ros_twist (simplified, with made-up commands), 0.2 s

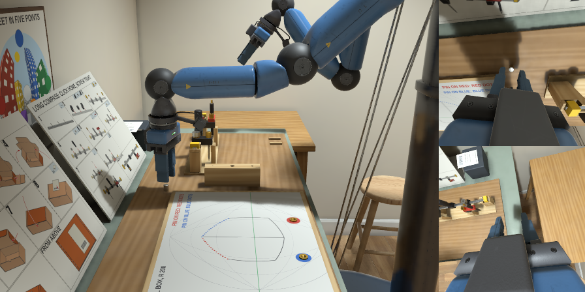R 459 -256 260, 59 0 -80, 0 -100 0, 40. L 656 290 55, 0 0 -100, -27 -96 0, 29. Base. Camera 495 1310 475, 3 -95 -32, -100 -3 -1

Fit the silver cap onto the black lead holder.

right_twist: {linear: {x: 0.000, y: 0.000, z: 0.000}, angular: {x: 0.00, y: 0.00, z: 0.00}}
right_gripper: {position: 0.040}
left_twist: {linear: {x: 0.004, y: 0.005, z: -0.085}, angular: {x: 0.00, y: 0.00, z: 0.00}}
left_gripper: {position: 0.029}
cmd_vel: {linear: {x: 0.000, y: 0.000}, angular: {z: 0.00}}
